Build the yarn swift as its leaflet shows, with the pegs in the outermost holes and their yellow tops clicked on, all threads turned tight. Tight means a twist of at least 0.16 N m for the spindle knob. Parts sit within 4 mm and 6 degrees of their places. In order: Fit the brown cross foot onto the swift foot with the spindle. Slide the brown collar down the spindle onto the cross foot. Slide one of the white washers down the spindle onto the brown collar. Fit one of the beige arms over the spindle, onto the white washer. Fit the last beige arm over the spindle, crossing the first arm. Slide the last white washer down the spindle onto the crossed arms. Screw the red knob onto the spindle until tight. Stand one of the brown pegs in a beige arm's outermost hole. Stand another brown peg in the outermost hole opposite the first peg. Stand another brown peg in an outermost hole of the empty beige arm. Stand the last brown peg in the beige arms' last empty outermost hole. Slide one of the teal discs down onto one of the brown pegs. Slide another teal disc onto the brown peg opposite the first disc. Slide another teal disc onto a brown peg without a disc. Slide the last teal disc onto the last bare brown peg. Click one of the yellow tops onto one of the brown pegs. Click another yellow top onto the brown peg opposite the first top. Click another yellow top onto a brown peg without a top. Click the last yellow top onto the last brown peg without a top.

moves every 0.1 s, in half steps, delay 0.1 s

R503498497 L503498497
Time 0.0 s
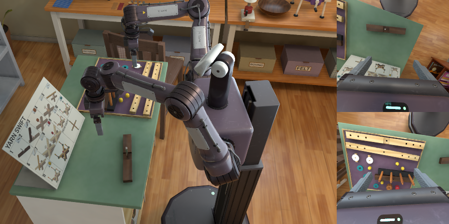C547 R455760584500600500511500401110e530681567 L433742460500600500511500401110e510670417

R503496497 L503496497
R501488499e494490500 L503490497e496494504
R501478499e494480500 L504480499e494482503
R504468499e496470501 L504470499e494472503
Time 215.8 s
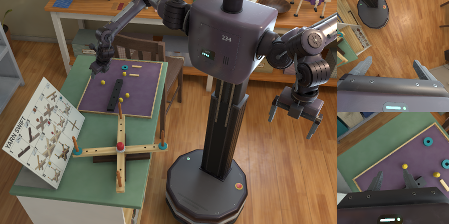C547 R402792595466589529564500577052e475691618 L590696415500600500583500444110e644621469

R490526602501530501500e507510501
R496524602501528501500e511512503
R497524603499528501500e507510501
R500524603499528501500e500512497
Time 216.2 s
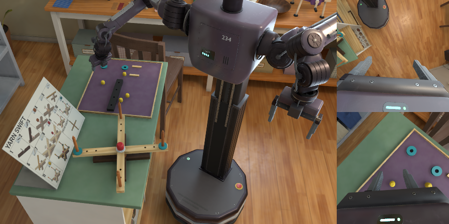C547 R400798618473589536580500560052e476693618 L590696415500600500583500444110e644621469

R504524599500528500500e497518494
R507522588501524501500e497518494
R506520571501520501500e496518493
R506518554500514500500
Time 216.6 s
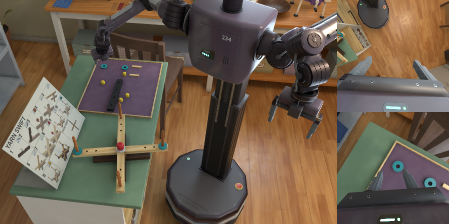C547 R401804637480589541590500544052e476697617 L590696415500600500583500444110e644621469

R505518535500510500500e497522492
R504514521e500520494
Re500510497
hold
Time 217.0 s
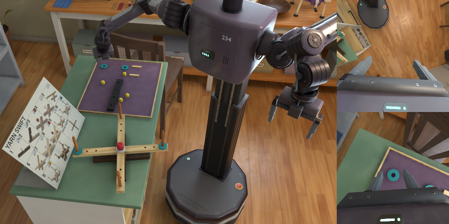C547 R401807642482589542592500540052e475700616 L590696415500600500583500444110e644621469

hold
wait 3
R504498499
R506498497
hold
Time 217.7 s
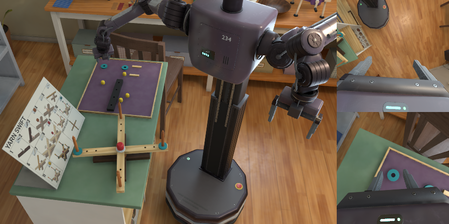C547 R402807642482589542592500540052e476700616 L590696415500600500583500444110e644621469

hold
hold
R501508501
R500520500e500524492
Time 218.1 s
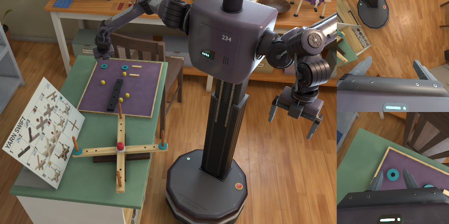C547 R402807642482589542592500540052e476700616 L590696415500600500583500444110e644621469

R501528499e506536489
R503532500e507538487
R501528501e504534487
R503524500e503526489
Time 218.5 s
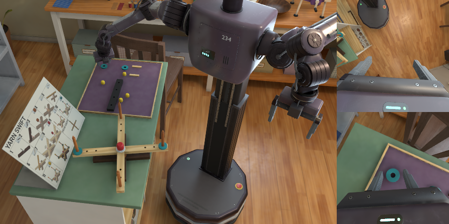C547 R401815642482589542592500540052e476708613 L590696415500600500583500444110e644621469

hold
R503502500
hold
R503498500500502500496
hold
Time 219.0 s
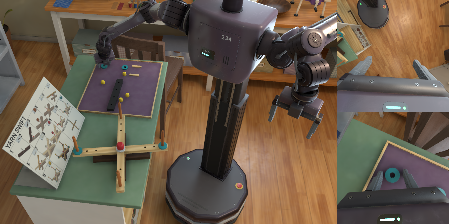C547 R402817642482589542592500540052e476710612 L590696415500600500583500444110e644621469

hold
R501498501500500500496
hold
R503498500501498501496
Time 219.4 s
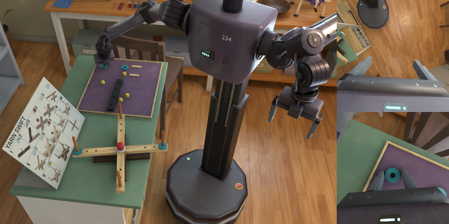C547 R402817642482589542592500539046e476710612 L590696415500600500583500444110e644621469

hold
R503498500500500500496
hold
R501498499499500501496
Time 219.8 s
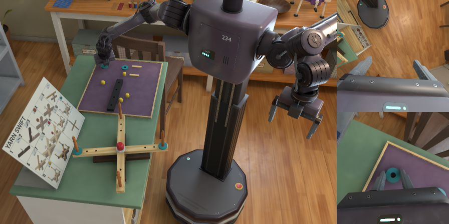C547 R402817642482589542592500540038e476710612 L590696415500600500583500444110e644621469

R503498500
R504498501500500500500
hold
R501498501500500500496
hold
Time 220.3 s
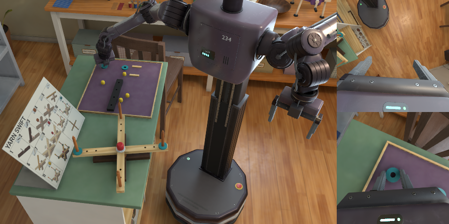C547 R402817642482589542592500540036e476710612 L590696415500600500583500444110e644621469

hold
hold
R503490500
R503480494
R510462467500492500500
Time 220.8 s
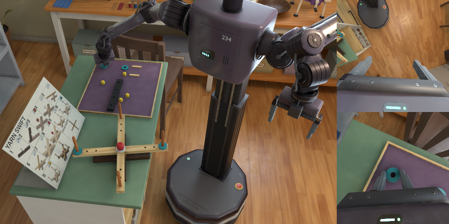C547 R402815642482589542592500540036e477709613 L590696415500600500583500444110e644621469

R518448436500482500500
R523452413500476500500
R524466404500472500500e530480518
R523476399500472500500e521486512
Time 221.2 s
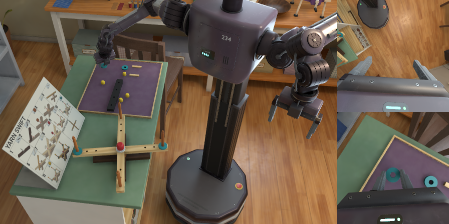C547 R405806627476589539585500553036e484702619 L590696415500600500583500444110e644621469

R521478398500472500500
R523476399499470499500e489462509
R523476399499470499500
R524478398500472500500
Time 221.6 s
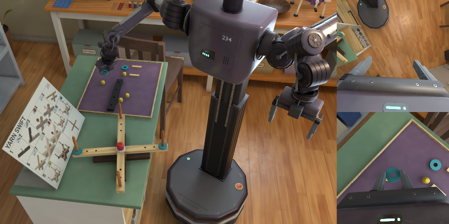C547 R409801604468589532571500571036e483696620 L590696415500600500583500444110e644621469

R524476398500472500500
R524474398500470500500e483496495
R524476398500470500500e480504492
R523476399499472499500e470504488
